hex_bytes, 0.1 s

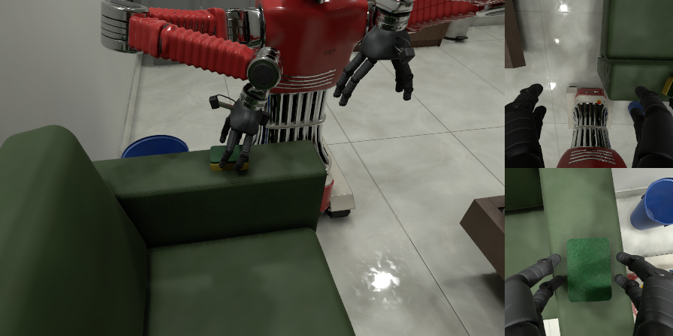R -54 550 678, -36 93 -2, -5 0 100, 78, tips 18 -47 146, 18 47 147, -18 47 147, -18 -47 146. L 269 393 692, 0 100 0, -99 0 -16, 126, tips 18 74 147, 18 -74 147, -18 -74 147, -18 74 147. Camera 1195, 0 66 75, 100 0 0

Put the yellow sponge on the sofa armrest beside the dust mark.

8507FF72B80080080060D800800800800800800800800800800800800800800800800800800000800800800800800800800800800800800800
